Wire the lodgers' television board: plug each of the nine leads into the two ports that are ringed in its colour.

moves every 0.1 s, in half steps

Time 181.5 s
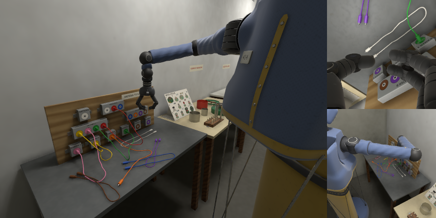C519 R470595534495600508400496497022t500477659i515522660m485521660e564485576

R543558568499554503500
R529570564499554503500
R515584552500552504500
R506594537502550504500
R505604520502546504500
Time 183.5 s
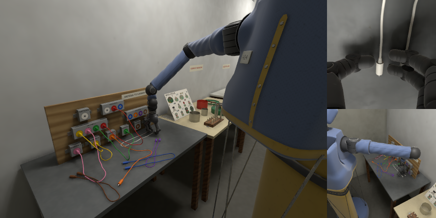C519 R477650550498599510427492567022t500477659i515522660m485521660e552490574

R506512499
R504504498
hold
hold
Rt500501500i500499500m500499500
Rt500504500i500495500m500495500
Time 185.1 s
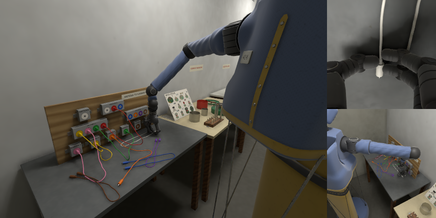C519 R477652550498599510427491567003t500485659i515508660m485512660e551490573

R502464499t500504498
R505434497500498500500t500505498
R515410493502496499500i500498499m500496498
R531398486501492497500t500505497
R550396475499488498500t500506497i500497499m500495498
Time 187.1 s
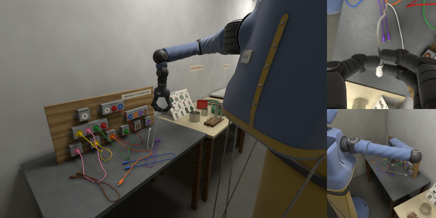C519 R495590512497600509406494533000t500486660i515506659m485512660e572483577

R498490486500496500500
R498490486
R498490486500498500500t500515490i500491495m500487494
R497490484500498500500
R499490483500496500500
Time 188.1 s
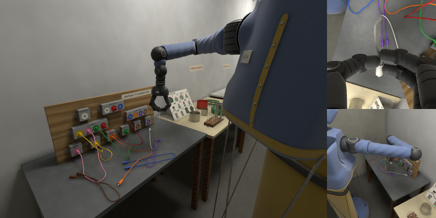C519 R493587505497600509404494528000t500487660i515505659m485512660e564483576

R500494491500498500500
R500494491t500520486i500488492m500483492
R501494493500498500500
R501494493
R500496491t500521485i500487492m500482491
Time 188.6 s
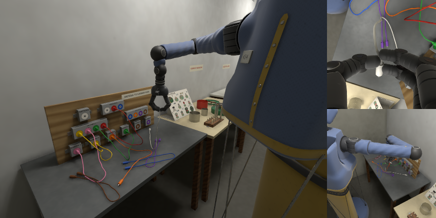C519 R492586503496600509404494526000t500487660i515504659m485512660e562482576

R500496491
R500494491500498500500t500522484i500486491m500481490
R501492493
R501494493t500523483i500486490m500480490
R500494491502498499500
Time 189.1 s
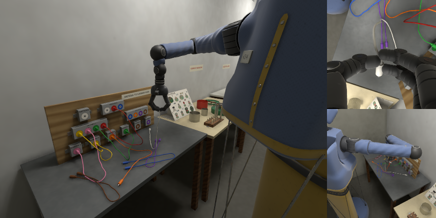C519 R492585502496600508403494525000t500487661i515504660m485512660e560482575

R500494491t500524482i500485490m500479489
R500496491
R500494491t500525481i500484489m500478488
R500494491500498500500
R500494491
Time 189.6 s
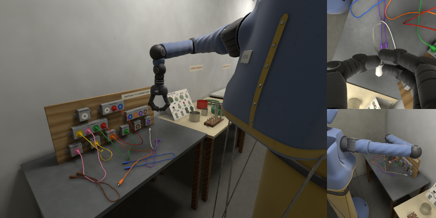C519 R491585500496600508403494524000t500487661i515504660m485511660e558482575

R500494491
R501494493502498499500
R500494491
R500494491
R500494491
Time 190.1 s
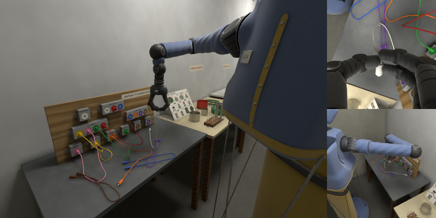C519 R491584499496600508403494522000t500487661i515504660m485511660e557482575

R501494493e503488501
R502494495502498499500e508490503
R503496492t500526480i500484488
R501492493502498499500
R501494493e505490502
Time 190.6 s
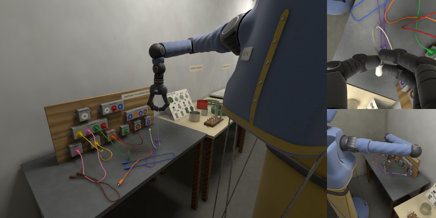C519 R490583497496600508402494521000t500487661i515504660m485511660e555481574

R501494493
R500496491502498499500e508496503
R499492494e483428492
R503496492e500496500
R498488492e493496499
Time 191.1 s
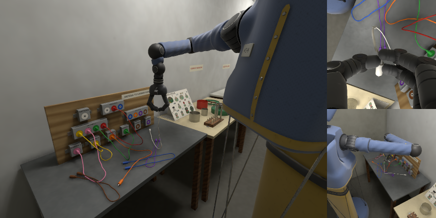C519 R490584496496600508402494520000t500487661i515504660m485512660e554481574

R499482487502498499500e470388487
R498470486e464366484
R497470484e458352482
R493464475504494498500e463450491
R487456462504490498500
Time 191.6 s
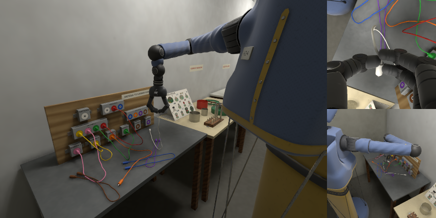C519 R489587494496600507402495520000t500487661i515504660m485512660e552484574

R481438449504486498500
R473420437506482499500
R468418422508478498500
R458408400508472498500
R447398381511466499500
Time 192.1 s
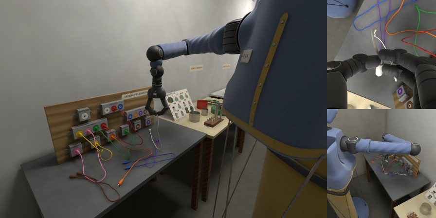C519 R487587485496600504401496515000t500487661i515504660m485512660e543483572

R439392363513460499500
R430388345515454500500
R424386330515448500500
R420390319518446501500
R419400315518444501500
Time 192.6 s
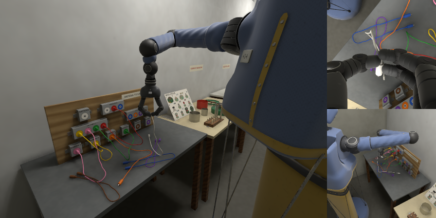C519 R479580463496600502400496497000t500487661i515503659m485512661e514467558

R418414313516446501500
R418428313513448500500
R418444313511450499500
R412458318507452501500
R406474330504456500500
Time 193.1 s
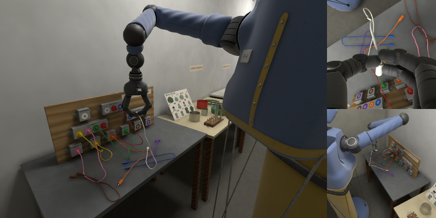C519 R464569433495600508405498468000t500487661i515503659m485512661e480440523

R398490380502460499500
R394506457500468500500
R407516537498476501500
R424520584498480501500
R433520597499480503500
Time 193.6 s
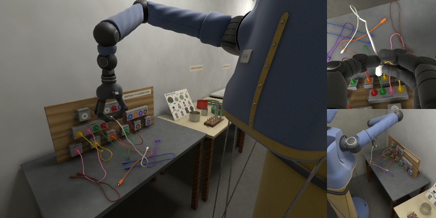C519 R440570424494600508417500445000t500487661i515503659m485512661e472440513

R437520597501480502500
R437520593501480502500
R437520593502482504500
R434522595503484503500
R430522592503486501500
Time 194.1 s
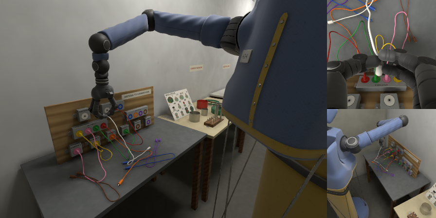C519 R419577452493599507429500429000t500487661i515503659m485511661e481448527

R419522573501486502500
R407522552501488502500
R408522534503490503500
R421524524
R441522521
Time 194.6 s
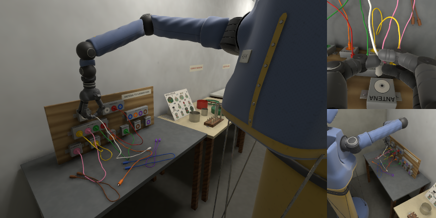C519 R396584466493599507436501423000t500487662i515503659m485511661e477454525

R464518523
R482510519
hold
hold
hold
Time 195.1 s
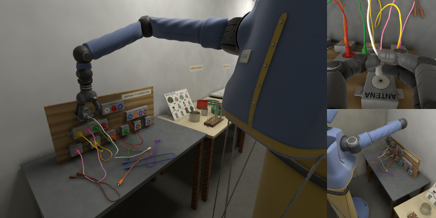C519 R390587470492599508436501423000t500487662i515503658m485511661e476456524

hold
hold
hold
hold
hold
R503496497
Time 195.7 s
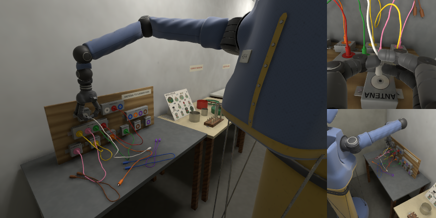C519 R390587470492599508436501423000t500487662i515503658m485511661e476456524

R501496493
R503496492
hold
hold
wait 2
R498494501501498502500
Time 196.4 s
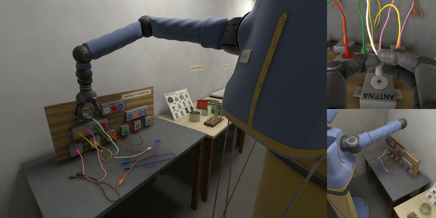C519 R390587469492599508436501423000t500487662i515502658m485511661e475456523

R495494503503496503500
R495494503504494505500
R496494502504494505500e500518504
R495496504
R494498505e497526503
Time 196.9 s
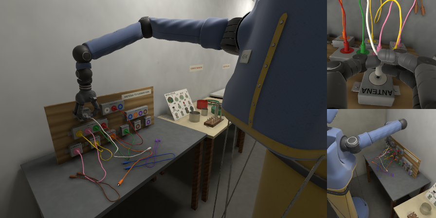C519 R388587470489599510439501421000t500487662i515502658m485511661e476458524

R492496506
R493496508
R490496511
R490498511
R488498512
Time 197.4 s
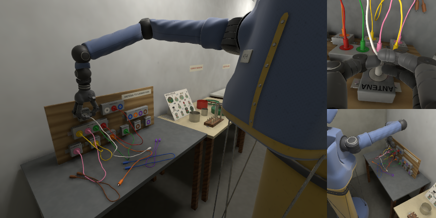C519 R386586472488599510439501420000t500487662i515502658m485511661e476460524

R489498510
R489496510
R491496509
R494496505
R498496501
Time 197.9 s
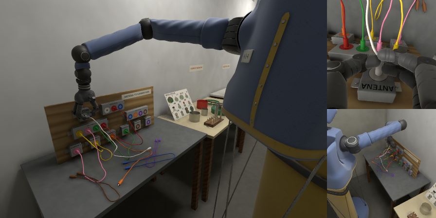C519 R386586472488599510440501420000t500487662i515502658m485511661e475460524

hold
hold
Ri500486491m500478487
Rt500518485i500493495m500485491
Rt500503494i500508500m500499496
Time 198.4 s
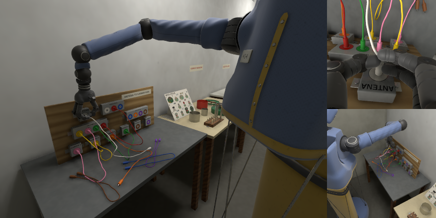C519 R386586472488599510439501420000t500487662i515502657m485511661e475460524

Rt500492497i500518502m500509499
Rt500490498i500519503m500511500
Rt500489499i500515502m500511501
Rt500494500i500506501m500505501
Rt500499500i500501500m500501500
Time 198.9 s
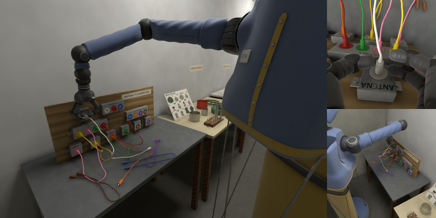C519 R385586473488599510439501421024t500475658i515522660m485522660e475460524

R506492495
R515478489t500502500i500499500m500499500
R530462479
R561462461500502500500e516484515
R590472452500506500500e516488517
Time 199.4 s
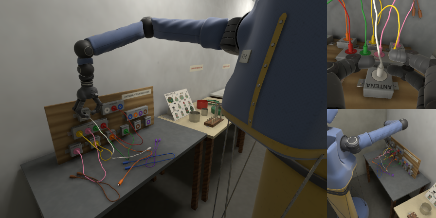C519 R395580467488599510438500421021t500477658i515522660m485521660e478457527

R607490470499516498500e528498531
R615508500498528496500e535516541
R611528521498538496500e541526550
R604540529498544496500e540532548
R598546532496546495500e541536545
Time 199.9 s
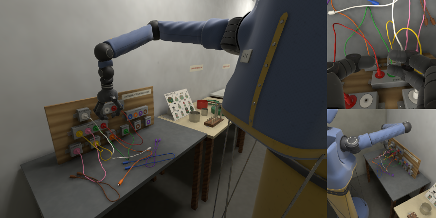C519 R423586469492599512417500444021t500477658i515522660m485521660e488460538

R595546529496548495500e543536546
R592546528497550497500e541536541
R592546528497552497500e546536543
R590548529497552497500e548538542
R588550528497552497500e550538541
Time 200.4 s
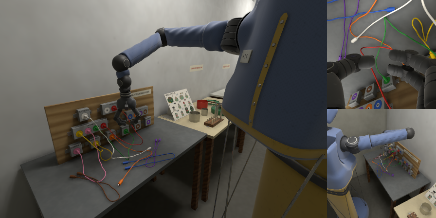C519 R445598477498599510401500483021t500477658i515521660m485521660e500469549

R583554528497552499500e552538540
R581562527497550499500e550540536
R574570523497548499500e546542532
R567580520498546501500e535540523
R551592514496544502500e523540516
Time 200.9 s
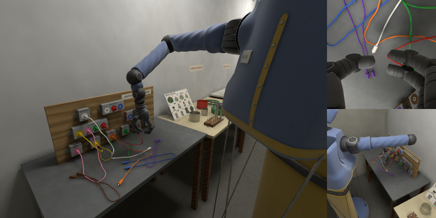C519 R467620484503600507406500533021t500477658i515521660m485521660e511479557

R532596507496538502500
R517586503498528501500
R506568499498520501500
R504554498498512501500e502538499
R504546498e510546502
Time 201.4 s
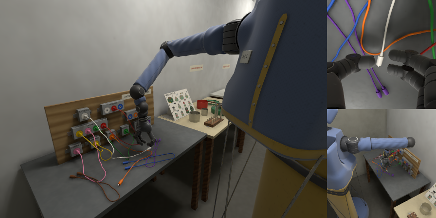C519 R469639485504600505415501552021t500477658i515521660m485521660e509489556

R504532500e510536502
R504514498
hold
R501496497
hold
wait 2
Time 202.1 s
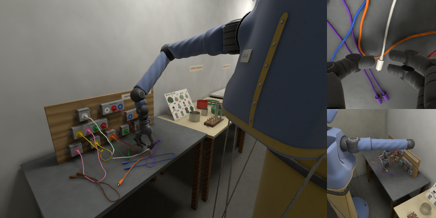C519 R470644485504600505415501552021t500477658i515521660m485521660e510494556

R503498501
R502498504
R503498503
hold
hold
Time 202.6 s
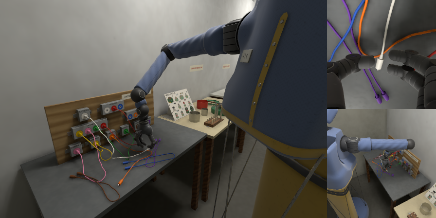C519 R470644486504600505415501552021t500477658i515521660m485521660e511494556

R508506512e518510509
R513516523e532522516
R517524527
R513526523501502502500
R508522512
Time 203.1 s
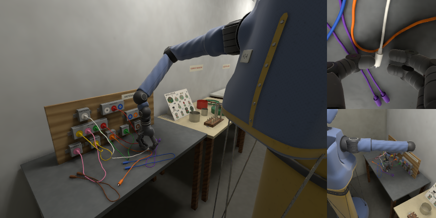C519 R472650491504600505415500553021t500477658i515521660m485521660e515497559

R505518502
R500508491
R496500486
R493498481
R493498479
